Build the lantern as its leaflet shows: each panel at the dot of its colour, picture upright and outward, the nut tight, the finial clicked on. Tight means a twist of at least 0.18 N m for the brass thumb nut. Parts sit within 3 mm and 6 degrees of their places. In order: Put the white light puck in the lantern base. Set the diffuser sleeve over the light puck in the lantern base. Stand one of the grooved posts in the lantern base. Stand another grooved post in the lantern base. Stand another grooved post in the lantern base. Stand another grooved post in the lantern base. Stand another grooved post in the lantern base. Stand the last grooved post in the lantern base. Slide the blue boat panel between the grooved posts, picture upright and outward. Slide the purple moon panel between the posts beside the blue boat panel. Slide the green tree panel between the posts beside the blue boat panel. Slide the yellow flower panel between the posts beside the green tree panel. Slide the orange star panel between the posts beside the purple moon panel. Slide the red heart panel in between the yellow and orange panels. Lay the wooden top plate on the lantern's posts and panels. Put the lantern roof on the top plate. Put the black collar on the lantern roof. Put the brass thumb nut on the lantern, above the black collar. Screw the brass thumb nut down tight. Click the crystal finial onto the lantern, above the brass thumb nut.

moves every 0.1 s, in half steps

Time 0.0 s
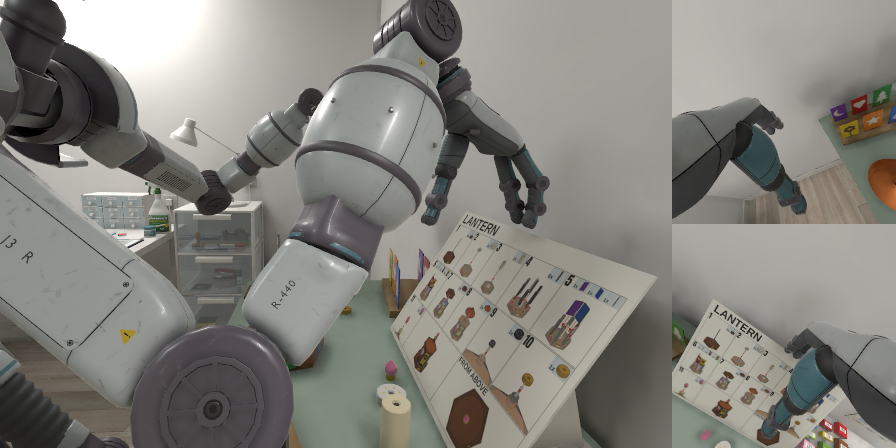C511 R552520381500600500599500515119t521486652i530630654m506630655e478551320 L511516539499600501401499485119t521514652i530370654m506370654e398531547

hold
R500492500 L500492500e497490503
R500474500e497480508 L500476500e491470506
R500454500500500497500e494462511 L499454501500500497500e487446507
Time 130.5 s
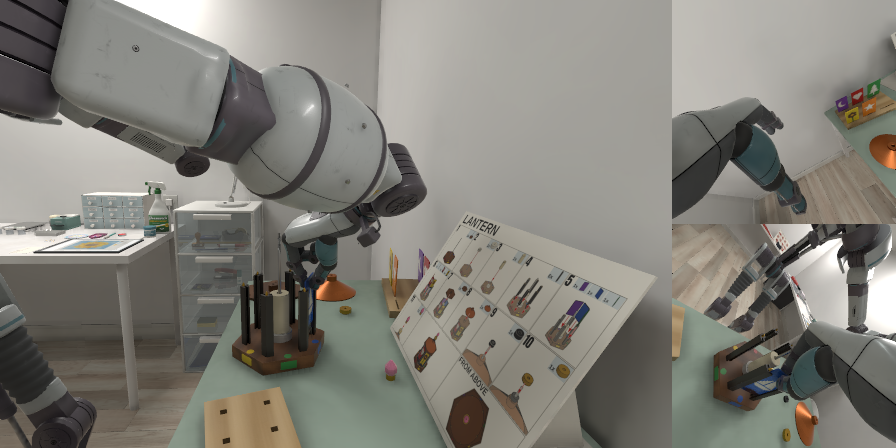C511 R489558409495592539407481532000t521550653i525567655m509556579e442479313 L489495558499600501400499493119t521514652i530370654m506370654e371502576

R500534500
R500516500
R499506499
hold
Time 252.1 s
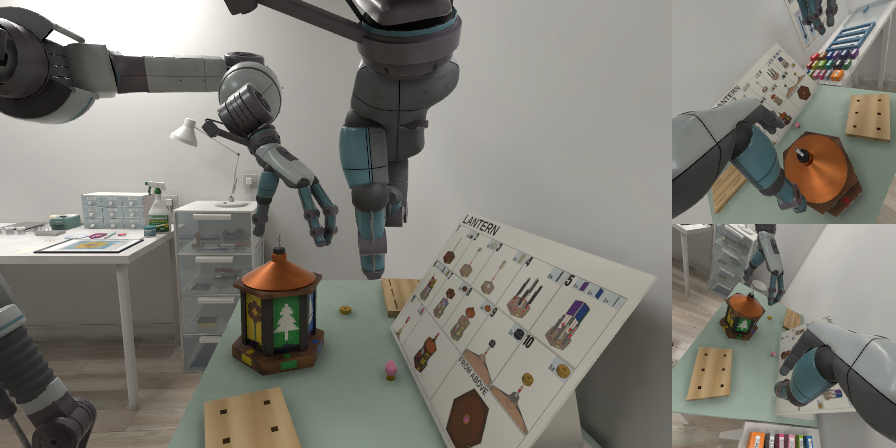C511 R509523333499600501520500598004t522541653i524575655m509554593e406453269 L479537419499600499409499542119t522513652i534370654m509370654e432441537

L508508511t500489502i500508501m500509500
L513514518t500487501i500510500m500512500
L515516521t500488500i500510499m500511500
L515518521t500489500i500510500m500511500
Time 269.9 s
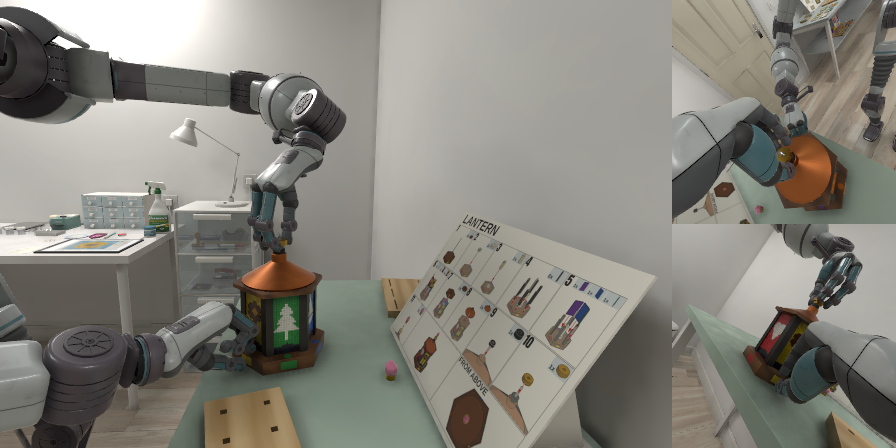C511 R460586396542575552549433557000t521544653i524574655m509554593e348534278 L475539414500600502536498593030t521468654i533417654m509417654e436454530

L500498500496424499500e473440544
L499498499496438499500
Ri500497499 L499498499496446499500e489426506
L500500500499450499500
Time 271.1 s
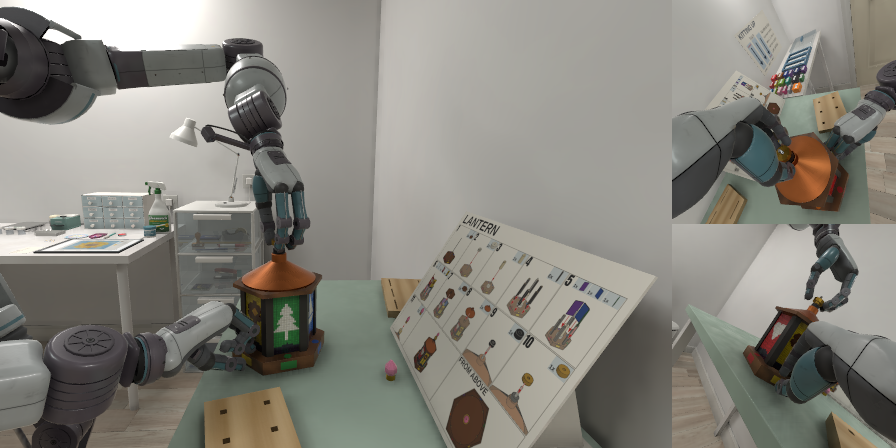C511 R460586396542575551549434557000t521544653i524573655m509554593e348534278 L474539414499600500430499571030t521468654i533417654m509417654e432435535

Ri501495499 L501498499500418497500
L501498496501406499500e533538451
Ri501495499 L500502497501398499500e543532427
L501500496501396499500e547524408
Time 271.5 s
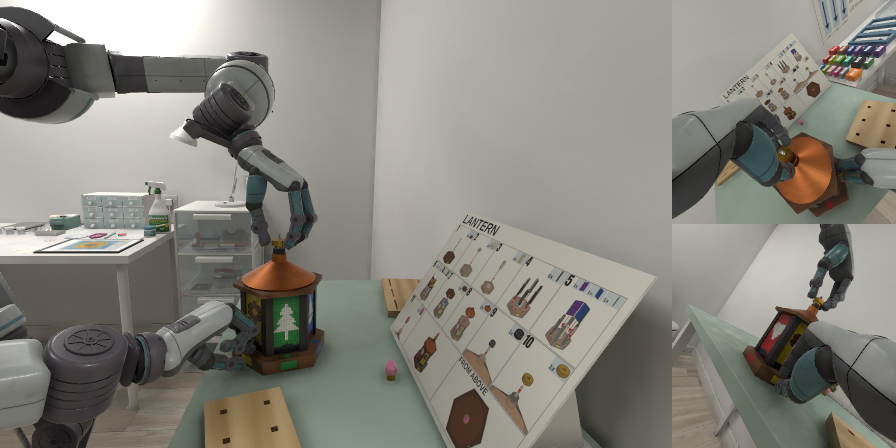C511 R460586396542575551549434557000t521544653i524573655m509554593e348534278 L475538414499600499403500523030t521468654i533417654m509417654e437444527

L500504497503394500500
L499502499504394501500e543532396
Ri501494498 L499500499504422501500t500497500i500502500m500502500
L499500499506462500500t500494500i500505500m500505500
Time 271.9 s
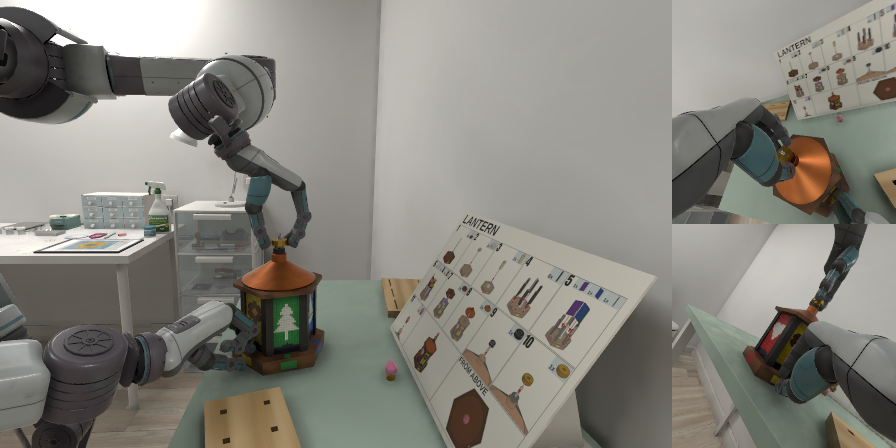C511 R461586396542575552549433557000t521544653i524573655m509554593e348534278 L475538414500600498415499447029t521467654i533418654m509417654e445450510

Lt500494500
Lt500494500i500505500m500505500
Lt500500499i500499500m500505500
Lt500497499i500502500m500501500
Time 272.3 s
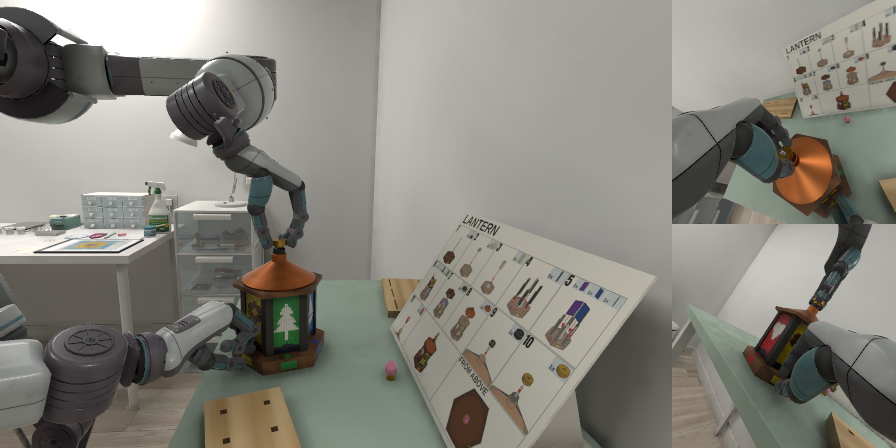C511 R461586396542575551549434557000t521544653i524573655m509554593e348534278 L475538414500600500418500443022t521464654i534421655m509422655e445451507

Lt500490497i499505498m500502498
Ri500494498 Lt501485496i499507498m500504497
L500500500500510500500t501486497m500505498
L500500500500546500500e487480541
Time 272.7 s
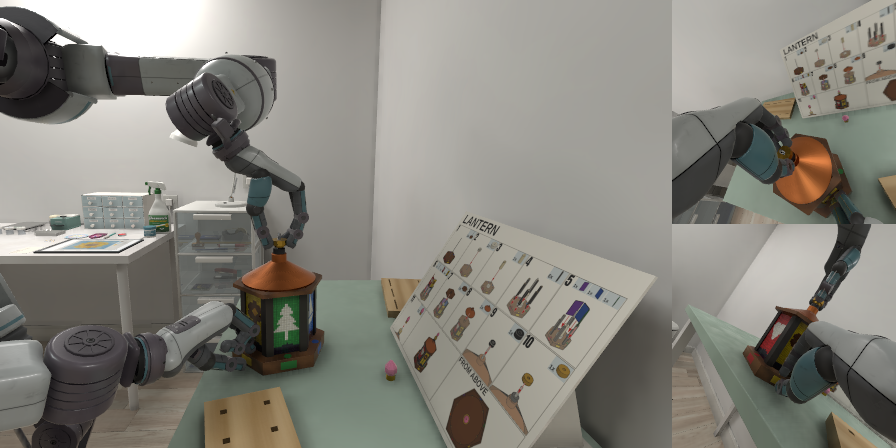C511 R461586396542575552549433557000t521544653i524573655m509554593e348534278 L475538414500600500414500448020t522462653i534421655m509422654e445451508

L501500501500584500500i499507498e472468575
L500500503500602500500m500506498e461468594
L500502503499606501500t502485496i499508498m500507498e454474599
L501502501499606501500t502484495i499509498m499508497e451474593
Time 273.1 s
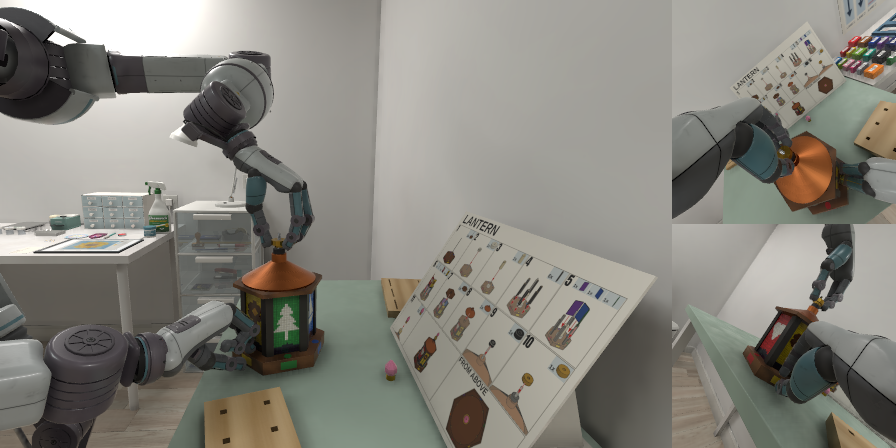C511 R461586396542575551549434557000t521544653i524573655m509554593e348534278 L475538414500600502402500518019t521461653i534421655m509422654e439444524

L500500500497604500500t502483495
L499502501496592501500e464466555
L499502501497582503500t502484495i498509497
Ri501494499 L500502500497570503500
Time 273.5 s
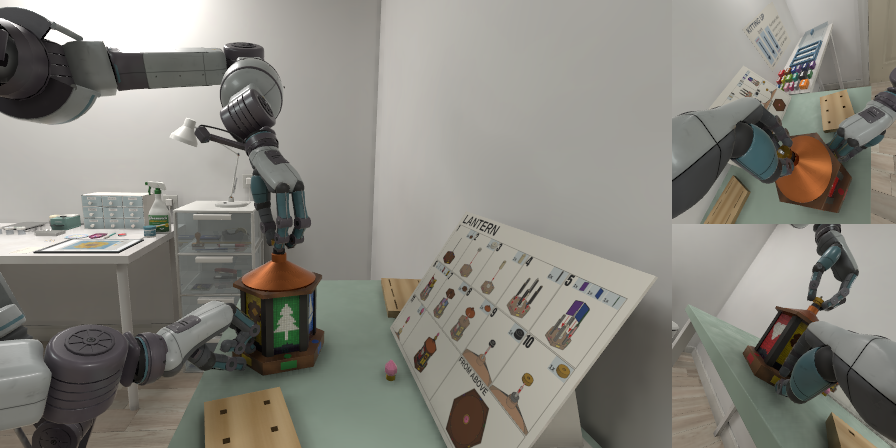C511 R461586396542575551549434557000t521544653i524573655m509554593e348534278 L474538414501600502428499569019t521461653i534421655m508422654e432436534

L500500500497556503500e496442484
L500500500499542501500
L499500499499538501500
Ri501493498 L500500500499536501500e503486486
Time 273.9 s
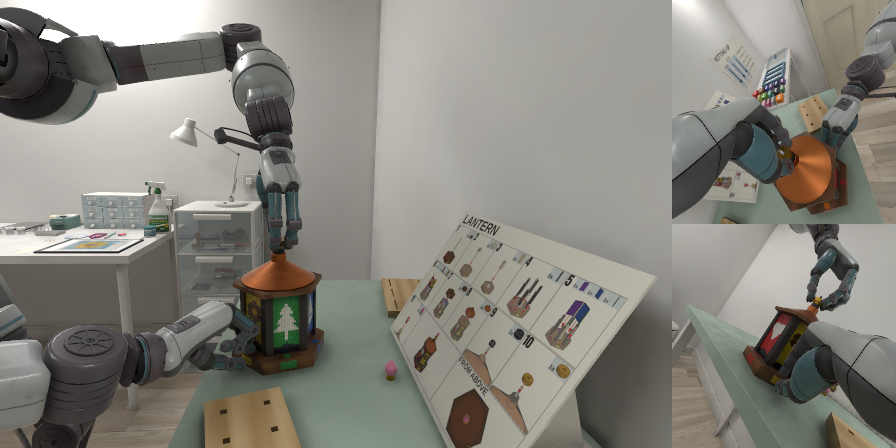C511 R460586396542575552549433557000t521544653i524573655m509554593e348534278 L475538414501600500459500591019t521461653i534422654m508422654e432425530

L501500499500536500500e501540516
L500500497501542501500e501598538
L500502500501548501500e501622538
L500500500499554501500
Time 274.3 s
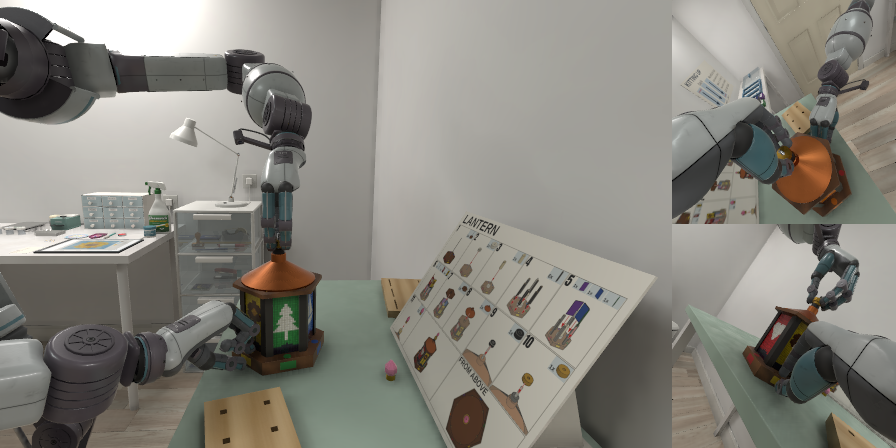C511 R461586396542575551549434557000t521544653i524572655m509554593e348534278 L475538414501600500490500599019t521462653i534422654m508423654e432440536

L500500500499556501500
L500500500501564501500e516566479
Ri500495498 L501500499503578500500
L501500499503590500500e536546437
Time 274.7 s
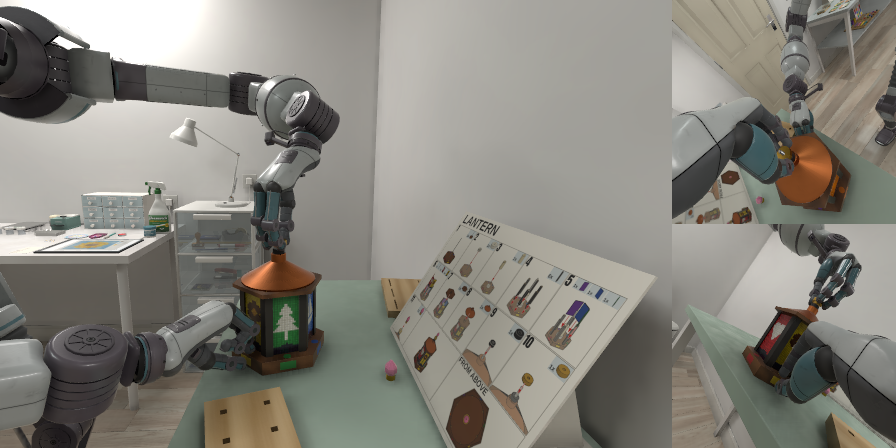C511 R461586396542575552549434557000t521544653i524572655m509554593e348534278 L475538414501600500540500592019t521462653i534422654m508423654e435456533

L500502500501598501500e542532420
L500500497503602500500
L500500497504604501500e543508396
Ri500495499 L499500499506606500500
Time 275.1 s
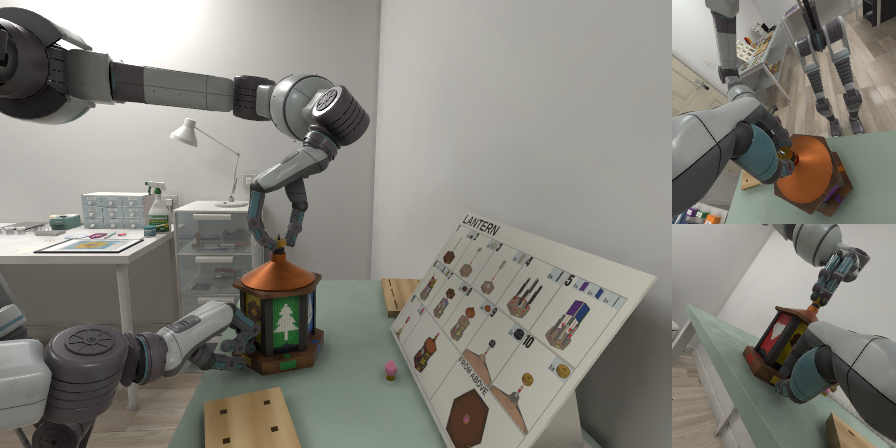C511 R461586396542575552549434557000t521544653i524572655m509554593e348534278 L475538414500600498587501550019t521462653i534423654m508423654e443462515

L499500499506606500500e535476393
L499500499504606499500e528464397
L500500500506606497500
Ri500496499 L500500500506586497500e513478434
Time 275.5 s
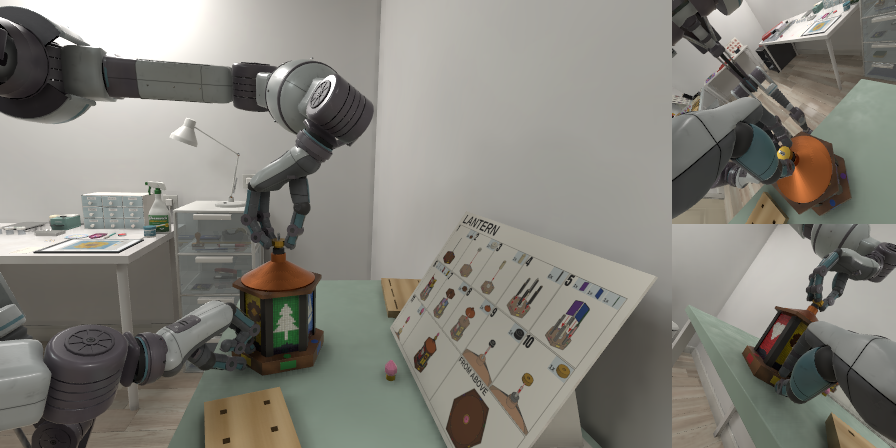C511 R461586396542575552549433557000t521544653i524572655m509554593e348534278 L475538414499600498595500467019t522463653i534423654m508424654e448458496

L500500500506546497500
L500498500504514499500
hold
L501500501
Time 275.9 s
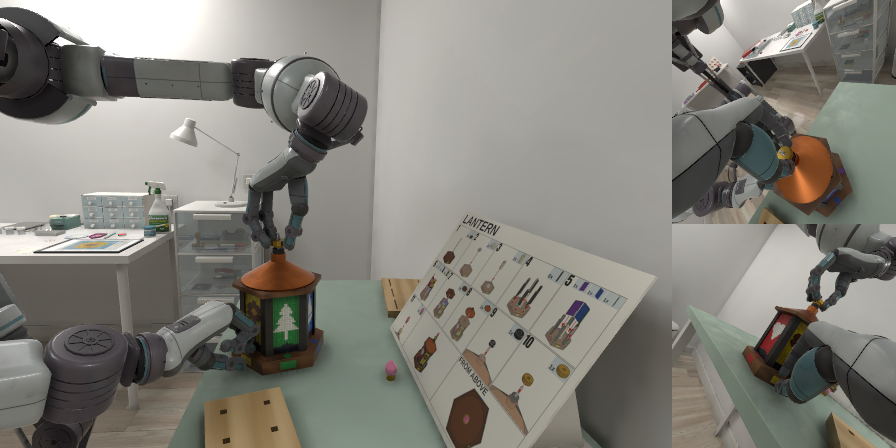C511 R461586396542575552549434557000t521544653i524572655m509554593e348534278 L475538414499600499590501456019t522463653i534423654m508424654e449456491

hold
Lt500484496i499507498m500504498
Lt500493498i499503499m500502499
Lt500501500i499500500m500499500
Li500499500
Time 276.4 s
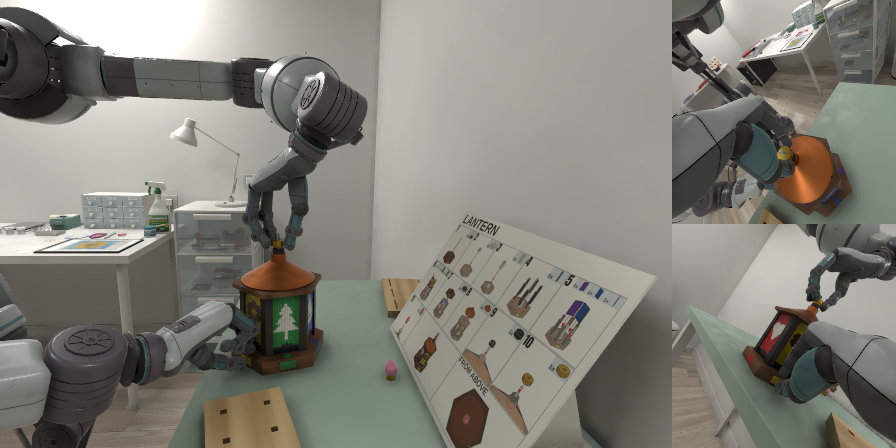C511 R460586396542575552549434557000t521544653i524572655m509554593e348534278 L475538414499600499590501456020t522463653i534422654m508423654e449456491

hold
Lt500500499i500499500m500499500
Lt500501500i500498500m500498500
Lt500503500i500496500m500496500
Lt500503500i500497500
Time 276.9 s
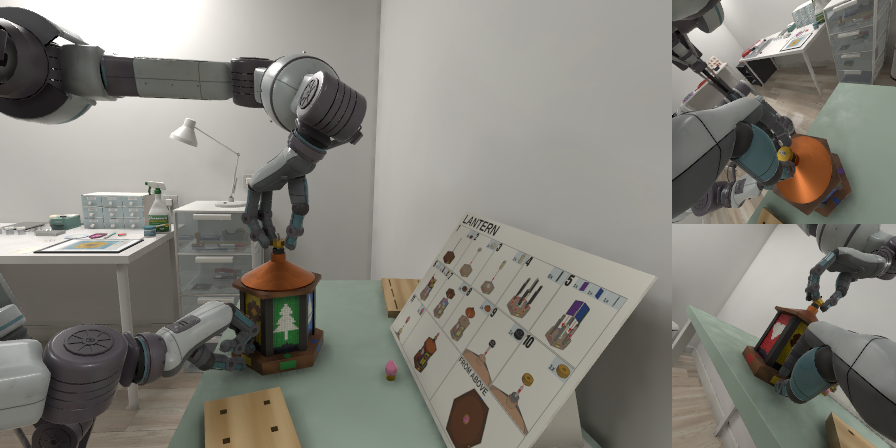C511 R460586396542575552549434557000t521544653i524572655m509554593e348534278 L475538414500600500590500456026t522466653i534419655m508421654e449456491

Lt500502500m500497500
hold
L501502501500470500500t499499500
L500502503500428500500m501499500e490512549
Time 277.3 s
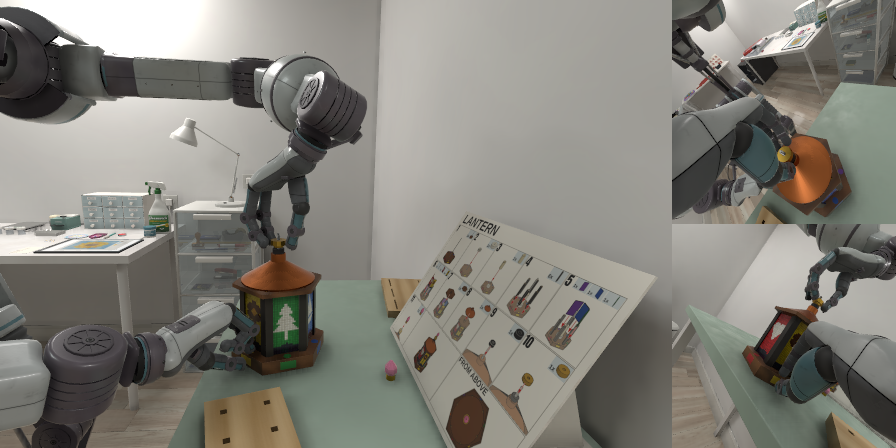C511 R460586396542575552549433557000t521544653i524572655m509554593e348534278 L475538414500600500591500458030t522468653i534417655m508418654e449456492

L500502506500402500500
L501498504497394500500e478510589
L500502503497394500500
Ri500496498 L501500501497394500500e465502604
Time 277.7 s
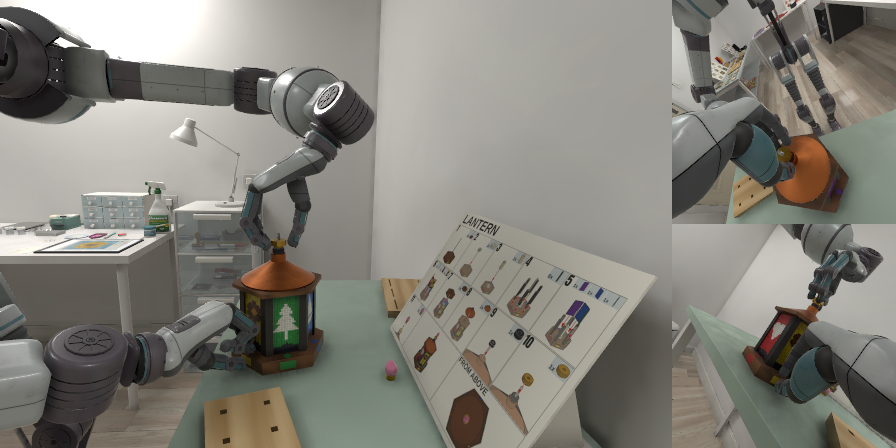C511 R460586396542575552549434557000t521544653i524572655m509554593e348534278 L475538414501600502594499535030t521467653i534417655m509417654e445458509

L499500499494394500500e461494606
L500498500494394500500
L499500501494400500500e455472592
Ri500496499 L499498501494406500500
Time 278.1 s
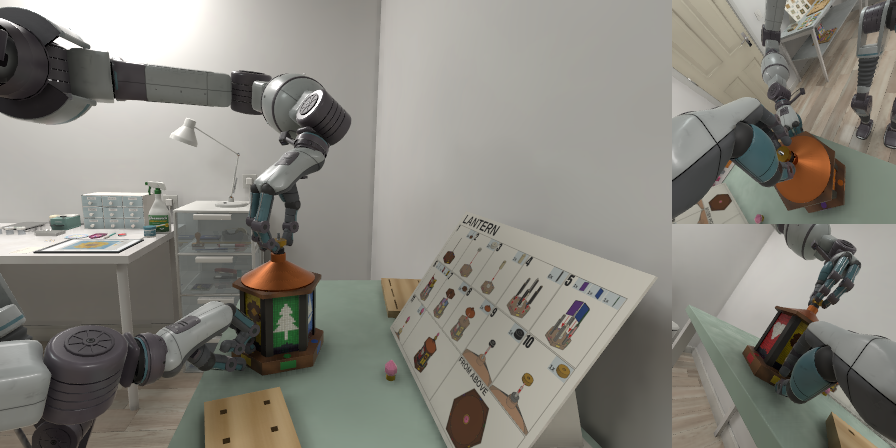C511 R460586396542575552549434557000t521544653i524573654m509554593e348534278 L475539414500600502545498589030t521467653i534417655m509417654e438455528

L500496500496416499500e467440555
L499500499496432499500
L499498499496444499500e484430513
Ri500495499 L499500499497448500500
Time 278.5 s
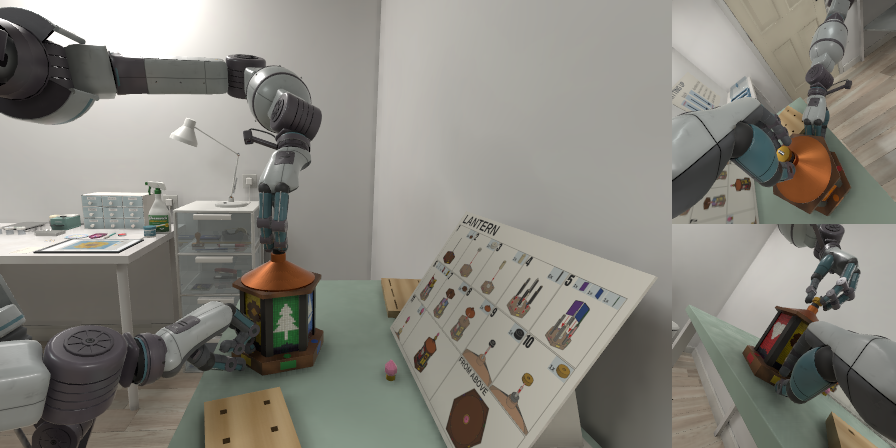C511 R460586396542575552549434557000t521544653i524573655m509554593e348534278 L474539414500600501495499600030t521467653i534417655m509417654e433442535

L499500499499452499500
Ri500496500 L499502499499458499500
L499498499499462499500e497430472
L500500500500464500500e497476494
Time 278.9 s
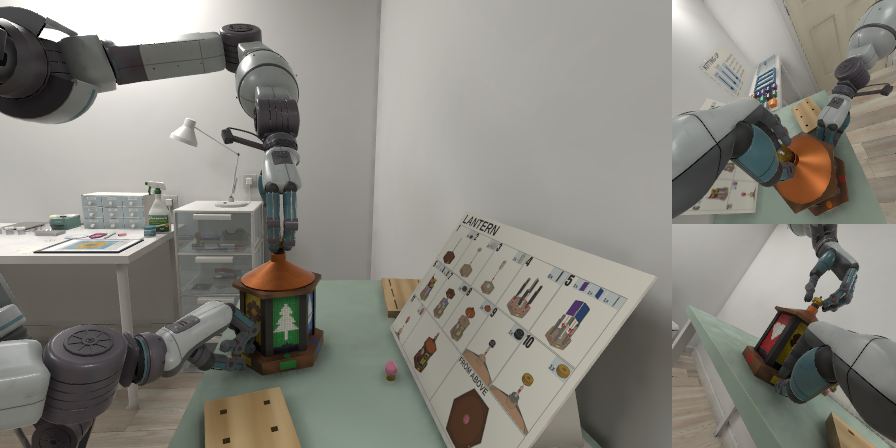C511 R460586396542575552549433557000t521544653i524573655m509554593e348534278 L474538414500600500463500593030t521467653i534417655m509417654e432424529

L500502500500464500500e497522517
L501502501500464500500
Ri501495498 L503498500499458499500
L500502500499446499500
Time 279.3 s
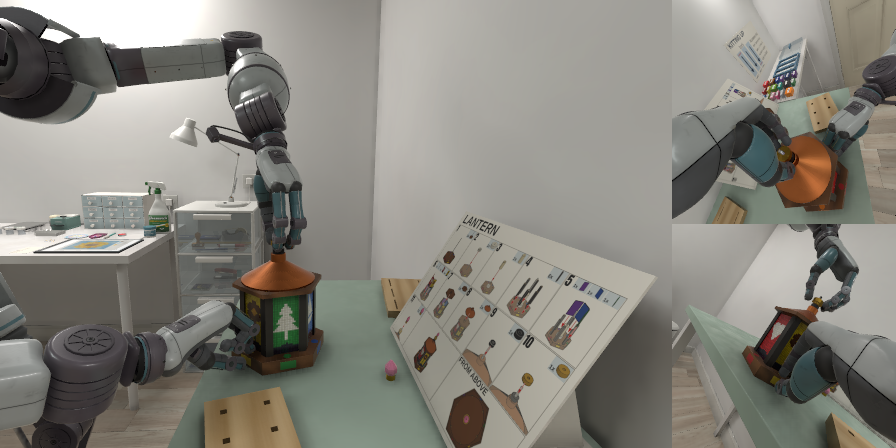C511 R460586396542575552549434557000t521544653i524572655m509554593e348534278 L474538414499600500439499580030t521467653i534417655m509417654e432431533

L500500497500434497500e508560509
L501498499501422499500
L500500497500408500500e530540456
L500502497500398500500
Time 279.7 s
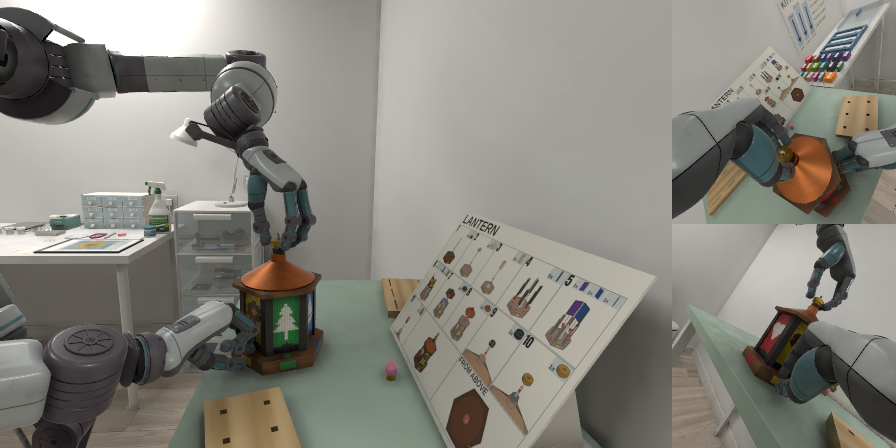C511 R460586396542575551549434557000t521544653i524573655m509554593e348534278 L474538414499600499406499535030t521467653i534417655m509417654e435442532

L501500496501396499500e547526411
L500504497503394500500
L500504497504394501500e545530394
L497502497504414501500t500498500i500501500m500501500
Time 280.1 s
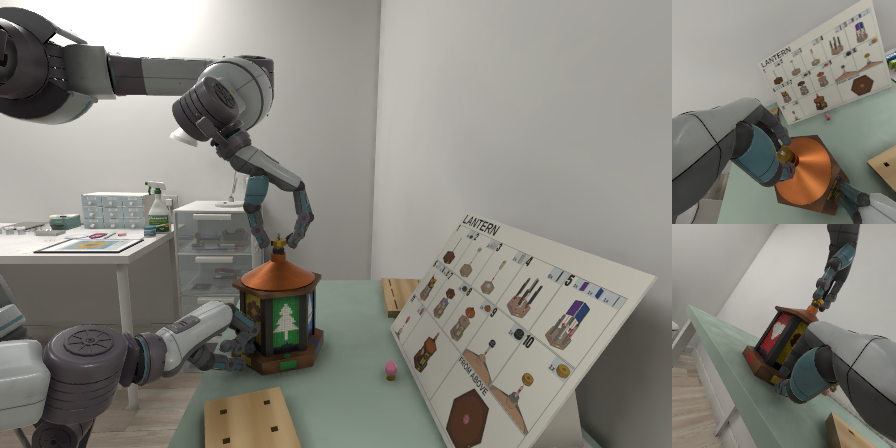C511 R460586396542575552549434557000t521544653i524573655m509554593e348534278 L475538414500600498408499461030t521467653i534417655m509417654e443449514

L497500497506454500500t500495500i500505500m500504500
Lt500495500
Lt500495500i500505500m500504500
L499502501t500501500i500501500m500504500
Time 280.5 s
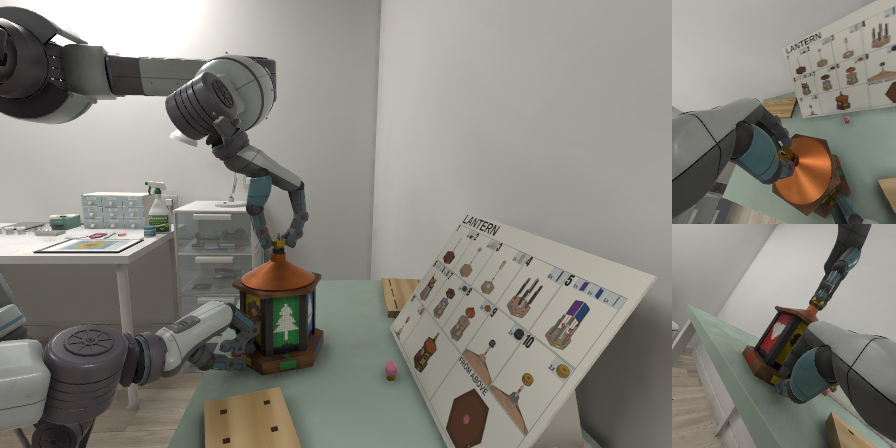C511 R460586396542575551549434557000t521544653i524573655m509554593e348534278 L474538414501600500418500443022t522464654i534421655m509420654e445451508

Lt500498499i499502499m499500500
Lt500491498i499505499m499502499
Lt501485496i499508498m500505498
L500502500500504500500t501483495i499509497m500507497
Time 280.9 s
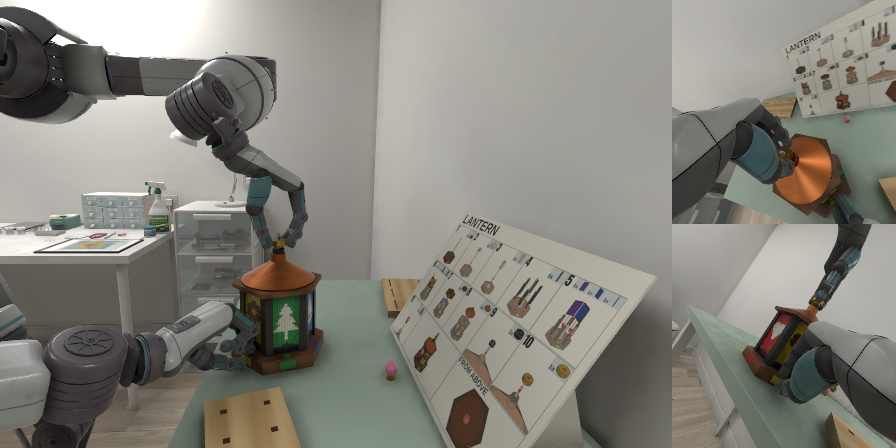C511 R460586396542575552549434557000t521544653i524573655m509554593e348534278 L474538414500600500418500443020t522462653i534421655m509422654e445451508

Ri500495499 L501502501500538500500i498510497e488482531
L501502501501578501500
L500502503500600500500e464466592
L500502503499606501500
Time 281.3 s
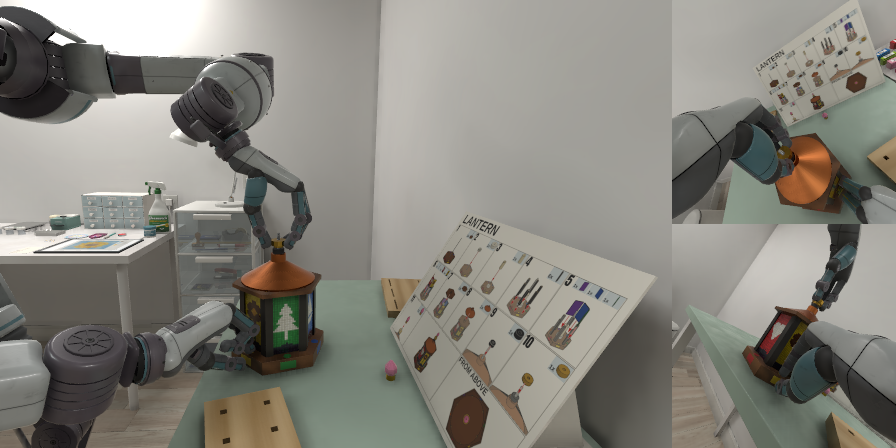C511 R460586396542575552549433557000t521544653i524573655m509554593e348534278 L474538414500600501401500485019t521461653i534422655m509422654e441446518

L500502503499606501500e452472594
L500502503499604501500
L500502503497596500500e461464558
L500502503496584501500
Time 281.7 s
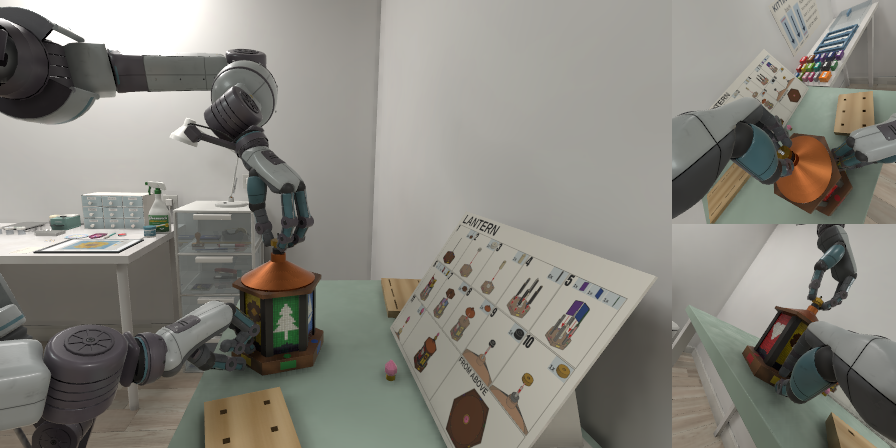C511 R460586396542575552549434557000t521544653i524572655m509554593e348534278 L474539414501600502417500556019t521461653i534422655m509422654e433439533

Ri500496499 L501502501497574503500
L501502501497558503500e494442489
L500502500499546501500
L500502500499538501500
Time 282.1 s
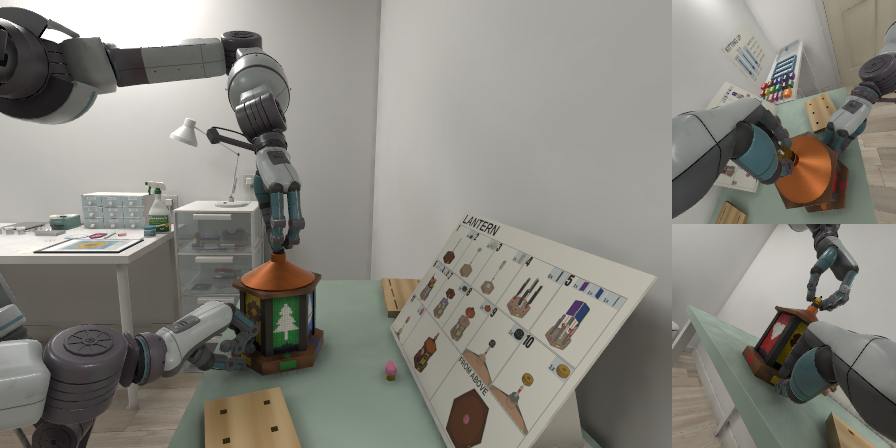C511 R460586396542575552549433557000t521544653i524573655m509554593e348534278 L474539414501600500449500586019t521461653i534422655m509421654e432428532

L503502500501536501500e503474483
L503502500501536501500e503528509
L501502499500540500500e501586535
L501502501499546501500e500618542
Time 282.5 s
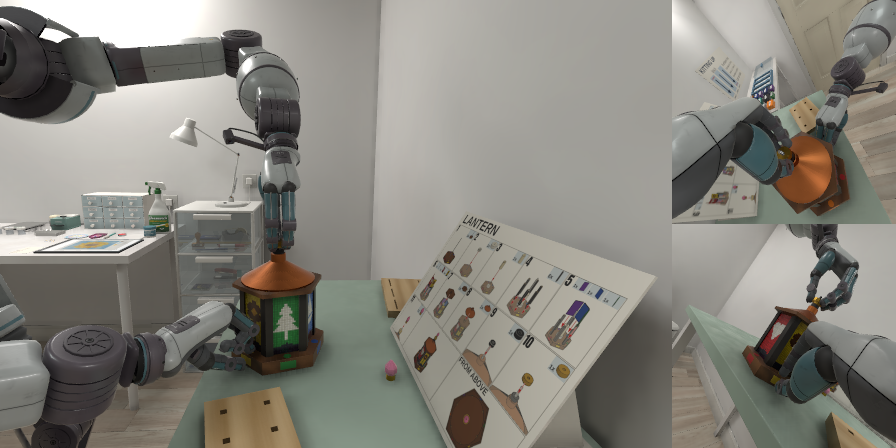C511 R460586396542575552549433557000t521544653i524573655m509554593e348534278 L474538414501600501470499595019t521462653i533422654m509422654e432432533

L501502501500552503500
Ri500496498 L500500500500554503500
L501502499501560501500
L501502499500574500500e523564466
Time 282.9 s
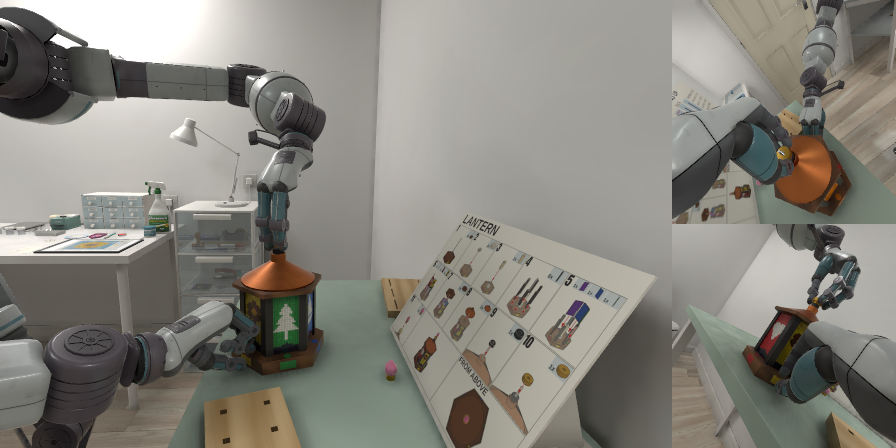C511 R460586396542575551549434557000t521544653i524573655m509554593e348534278 L474538414500600500513500599019t521462653i533422655m509422654e433452536

L501502499500586500500
L501502499503594500500e539538425
L501502499504602501500e545522406
L500500497504606501500
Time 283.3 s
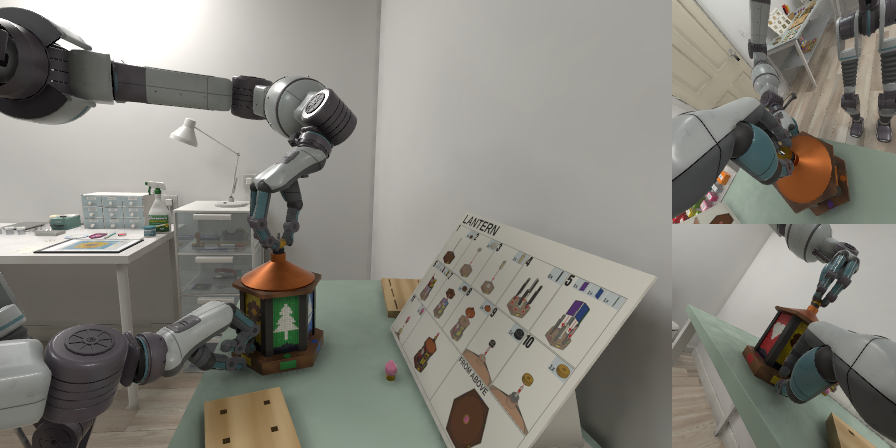C511 R461586396542575551549434557000t521544653i524573654m509554593e348534278 L475538414501600499572501569019t521462653i533422655m509422654e440460522

L500502497504606501500e541502393
Ri500495499 L500502497504606499500e535482393
L499500499506606497500e531468397
Ri500495500 L499500499506606497500e523470407
